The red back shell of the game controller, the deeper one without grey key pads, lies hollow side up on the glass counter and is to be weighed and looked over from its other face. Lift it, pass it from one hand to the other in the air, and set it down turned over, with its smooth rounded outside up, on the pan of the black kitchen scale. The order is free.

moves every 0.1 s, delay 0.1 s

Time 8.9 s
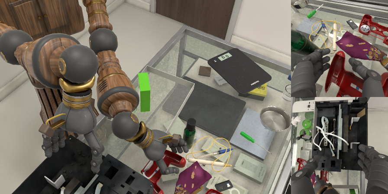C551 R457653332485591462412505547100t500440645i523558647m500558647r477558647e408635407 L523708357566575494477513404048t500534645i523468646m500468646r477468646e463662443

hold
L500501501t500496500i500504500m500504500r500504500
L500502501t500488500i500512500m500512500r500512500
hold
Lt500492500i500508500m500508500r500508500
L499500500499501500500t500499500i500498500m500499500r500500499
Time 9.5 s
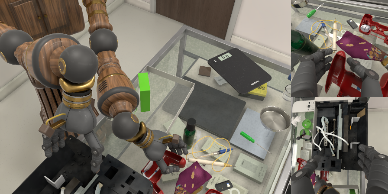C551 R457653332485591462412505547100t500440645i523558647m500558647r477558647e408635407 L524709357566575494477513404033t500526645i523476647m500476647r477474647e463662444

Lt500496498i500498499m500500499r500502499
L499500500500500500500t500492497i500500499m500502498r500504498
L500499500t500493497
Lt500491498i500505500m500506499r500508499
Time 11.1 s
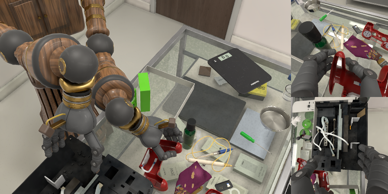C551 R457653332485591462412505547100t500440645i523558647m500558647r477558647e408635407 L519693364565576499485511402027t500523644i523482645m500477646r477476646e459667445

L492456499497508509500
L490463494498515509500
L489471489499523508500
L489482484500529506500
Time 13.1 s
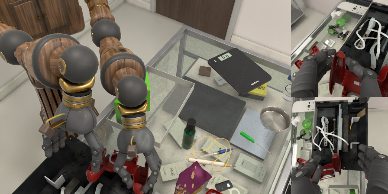C551 R457653332485591462412505547100t500440645i523558647m500558647r477558647e408635407 L494675325507576436401514506027t500523644i523482645m500477646r477476646e466652442

L499505500502503502500
L499509501502504502500
L500512502502504502500
L500512501502504502500
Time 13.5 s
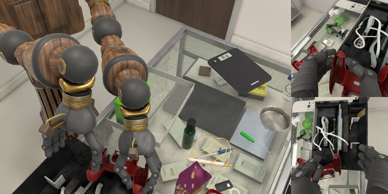C551 R457653332485591462412505547100t500440645i523558647m500558647r477558647e408635407 L494677325503578437401512510027t500523644i523482645m500477646r477476646e468649442

L499508501501503501500
L499505501
L499504501
Lt500492498m500507498
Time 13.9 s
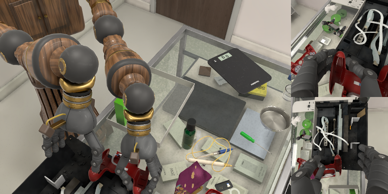C551 R457653332485591462412505547100t500440645i523558647m500558647r477558647e408635407 L494682325499579439401510514027t500523644i523482645m500477646r477476646e469648442

hold
hold
R501500500 Lt500496499m500503499r500503499
R502501499 L500498501t500500499m500500501r500500501
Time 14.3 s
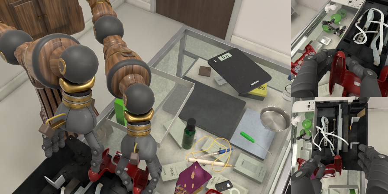C551 R457653332485591462412505547100t500440645i523558647m500558647r477558647e408635407 L494682325499579439401510514027t500523644i523482645m500477646r477477646e469648442

R503504499500499499500 L500495502t500501500i500498500m500498500r500498500
R506508498500498498500 L500493503t500503500i500497500m500497500r500497500
R510516499501497498500 L501487505500501500500t500504500i500495500m500496499r500496499
R513522502503497499500 L503481508499502500500t500509500i500489501m500492500r500493500
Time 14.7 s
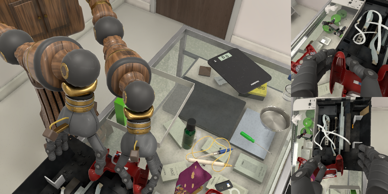C551 R459656331487592462411506545100t500440645i523558647m500558647r477558647e408635407 L494680326499579439402510514032t500525644i523481645m500475647r477474647e469649442

R514525508504497501500 L509478512496505501500t500512500i500485501m500489500r500490500
R511522512504497502500 L515479516493510501500t500511500i500486501
R507516513504498503500 L523482520489515501500t500508501i500491501m500494500
R503509511503500504500 L528485522485519500500
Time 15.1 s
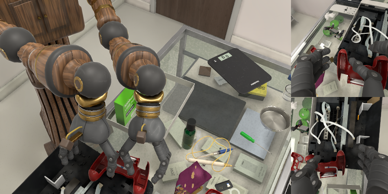C551 R464667335486594467409501541100t500440645i523558647m500558647r477558647e410633409 L500670333489572432404511527054t500536644i523465646m500465646r477465646e475658446

R500503506 L529487525482520499500
L529488527479520498500t500501500i500499500r500499500
L528488528478518496500
L528488529477516496500
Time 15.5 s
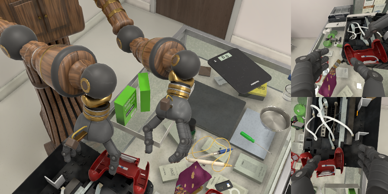C551 R464668337484594468409498542100t500440645i523558647m500558647r477558647e410633409 L511665342471554421415524547057t500538645i523464647m500464646r477464646e486667454

L527488530476515496500
L527488531475514496500
L526488532474512496500
L526488532474509496500
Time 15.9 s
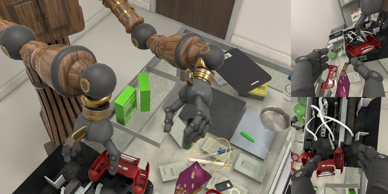C551 R464668337484594468409498542100t500440645i523558647m500558647r477558647e410632409 L523659356456526414428548551057t500539645i523463647m500464646r477463646e498675467

L525488533474507496500
L524488533473506496500
L522489530475504496500
L520490526478502497500
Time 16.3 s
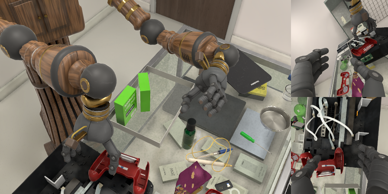C551 R464668337484594468409498542100t500440645i523558647m500558647r477558647e410632409 L534653370448495415437569534057t500539645i523463647m500464646r477463646e506678479

L514493519484501498500
L508495512490500499500
L502497505
L500499501
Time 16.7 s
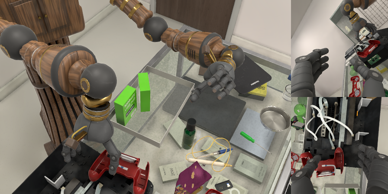C551 R465668337484594468409498542100t500440645i523558647m500558647r477558647e410632409 L539650377447479418439577519057t500539645i523463647m500464646r477463646e509679483

hold
hold
hold
hold
